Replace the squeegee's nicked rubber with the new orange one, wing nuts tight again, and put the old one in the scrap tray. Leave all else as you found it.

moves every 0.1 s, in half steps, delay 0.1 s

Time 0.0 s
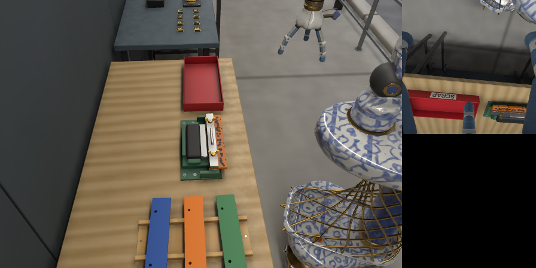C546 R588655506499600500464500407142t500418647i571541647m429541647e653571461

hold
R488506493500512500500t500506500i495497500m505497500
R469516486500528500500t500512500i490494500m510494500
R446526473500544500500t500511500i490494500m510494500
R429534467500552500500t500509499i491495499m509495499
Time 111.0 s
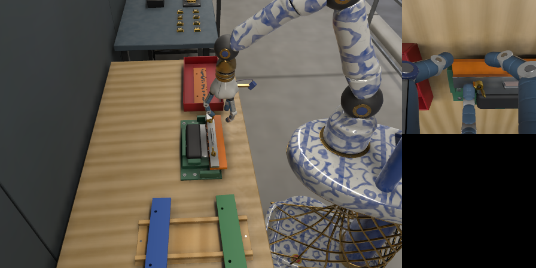C546 R517689458499600499452499412049t500469647i527516647m470517647e583578445

R483500457
R462500473m503501499
R454502493m502503500
R458502518m500504501
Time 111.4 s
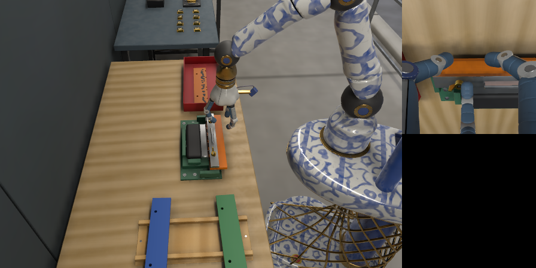C546 R515688450499600499452499412046t500469647i527516647m474513646e582579443

R473500538
R500500543m497502501
R520500535
R519500519
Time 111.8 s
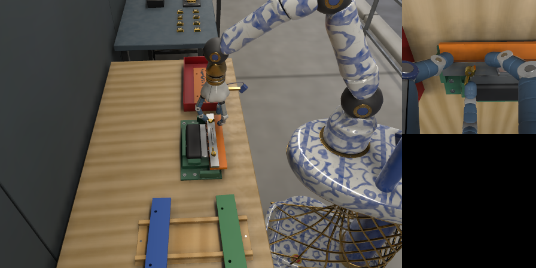C546 R509689456499600499453499412047t500469647i527516647m475518647e577581446

R510498507m499497500
hold
R502500501m501495500
Rm502495499
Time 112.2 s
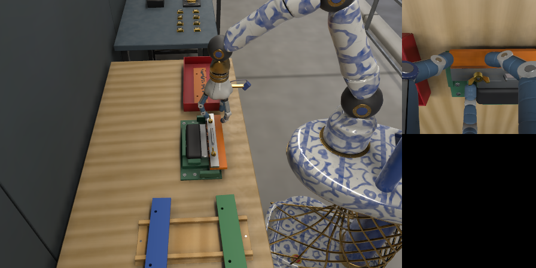C546 R512689458499600499453499412050t500469647i527516647m470519647e579580446

R500498500t500503500i498499500m501496499
R500488500t500509500i493496500m501498499
R498476499500498500500t500512500i490494500
R481474492500492500500t500505500i495497500m503499499
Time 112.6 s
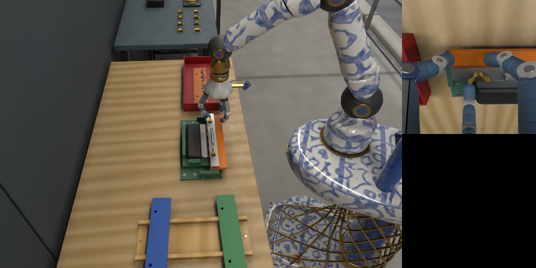C546 R512688458499600499453499412046t500472647i526515647m470517647e579580446

R464480487500488500500t500503498i495497498m509495498
R460490485500486500500t500506497i491495496m515491496
R469496490500488500500t500503500i497498500m503498500
R480498494500490500500m503498501
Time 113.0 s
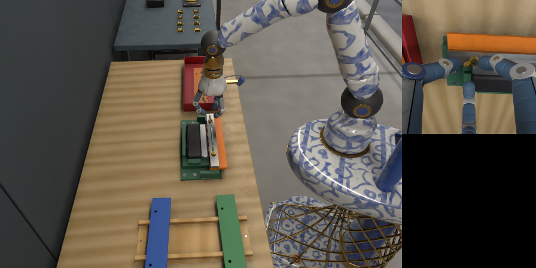C546 R506684456499600499459499409028t500480645i517510645m477513645e577581446

R488500496500494500500m500500502
R496500498500496500500i500500501m502499501
Rm503498500
Rm502499500
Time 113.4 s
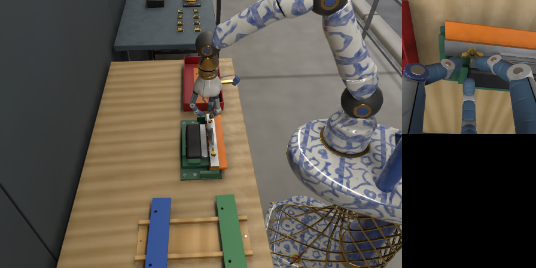C546 R503684455499600499464499407025t500481646i516509646m480511646e575583446

Rt500504499i495497498m505497498
R502500501t500501500i500501500m502499500
R513506505500498500500t500502499i497498499m503499499
R522514510500494500500t500498501i502501501m500500501
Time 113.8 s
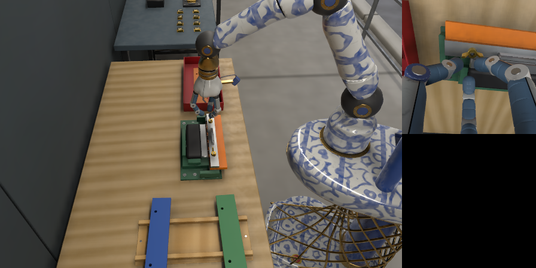C546 R503684455499600499464499407018t500483646i514508646m484509645e575583446

R517520507
R506524501
R500522500
R500516500500506500500
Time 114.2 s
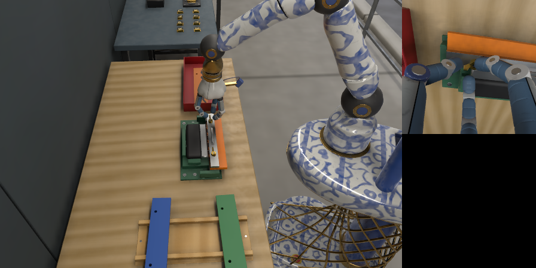C546 R506688456499600499467499406020t500482647i515509646m484509646e575582447

R504508497500542500500
R506504497500582500500
R507500495500604500500
R506498494500606500500
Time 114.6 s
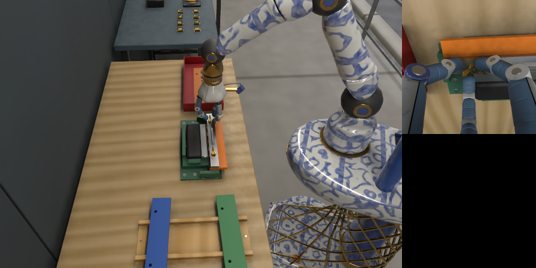C546 R507690456499600499441499419021t500482647i515509647m484509646e575583446

R504498493500606500500
R502500492498604499500i500502500
R501500494498590499500
R501500494500574500500i500503500
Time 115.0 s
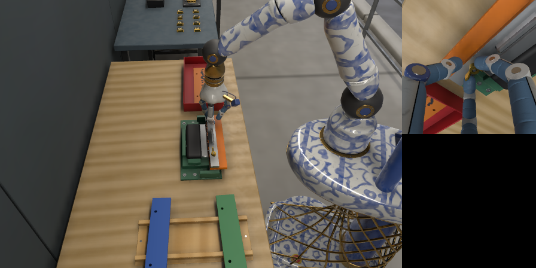C546 R508690455499600499402499482022t500481647i516507647m483511647e575582441

R501498494500564500500i499504500m502497499
R498498495500564500500i499505500e497500480
R497500496500564500500m503495499
R497500496500564500500i498506501m503494499
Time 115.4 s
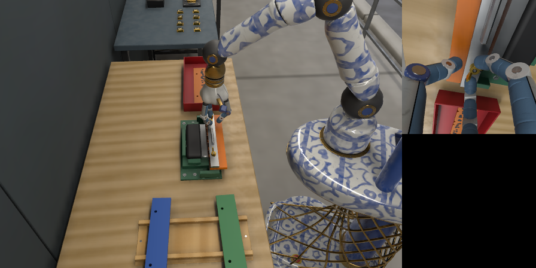C546 R508690453499600499405500531023t500481647i517506646m483513647e574582438

R497500496500562500500i498507501m503493499
R497500496500560500500i498508501m503492498
R497500496500552500500
R498500499497542501500i498509501m504490497
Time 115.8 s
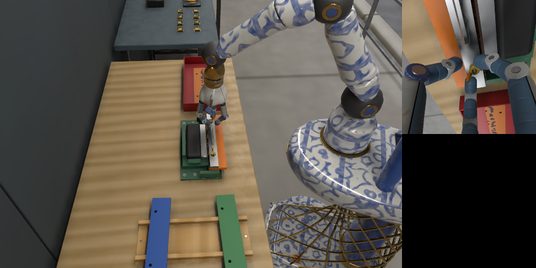C546 R507690452499600500428500569023t500481647i517506646m482514648e573582435

R500500500497526501500m504489497
R500500500500510500500i497511501m505488496
R500500500m505487496
Ri497512500m505486495
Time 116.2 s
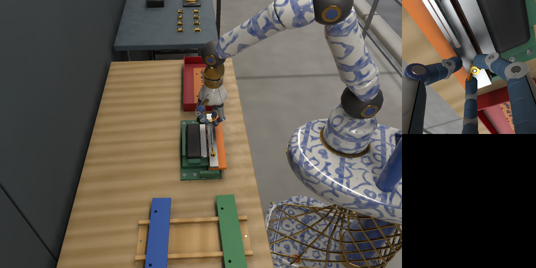C546 R507690452499600499443500582024t500481647i518505647m483514648e573583434

R502500501500494500500i497512500m505485495
R503500504500454500500i496513500m505485495
R506500506500412500500i496514501m505484495
R505498507500394500500i496513500
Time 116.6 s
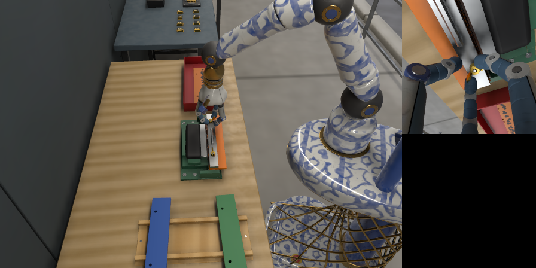C546 R507690452499600499432500574023t500481647i517507646m483512647e573583435

R505494507500398500500i497510500m506488495
R503486506500418500500i497507500m505491496
R500478504500440500500i497506500m504493497
R499472502500466500500i496503499m503496498
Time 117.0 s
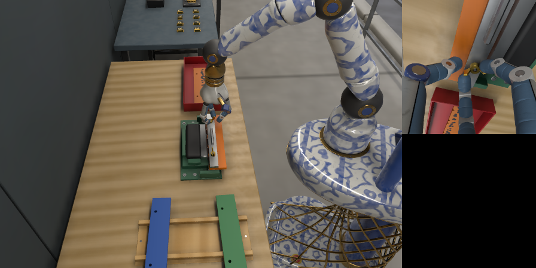C546 R508689454499600499401499512022t500481647i515517647m485501645e575582439

R500472500500480500500i497500499m501505501
R500482484500472500500i501493500m498510503
R495492463500454500500i503491500m497511503
R493500433502440501500i503491500
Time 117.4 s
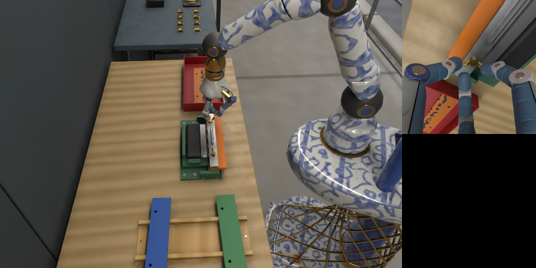C546 R508684453499600499401499489020t500481647i512519647m487502644e577580440

R490500404502430501500i502494500
R488500382500426500500i501497500m499502501
R488500378500424500500
R491500398500426500500
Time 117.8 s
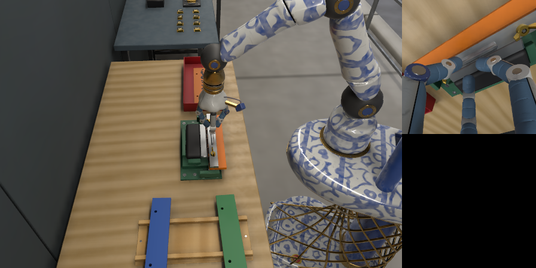C546 R506684435499600500417499444020t500481647i516510647m485509646e577580436

R494498426499434502500
R495498459497452501500
R497500480498470499500
R499500493500484500500
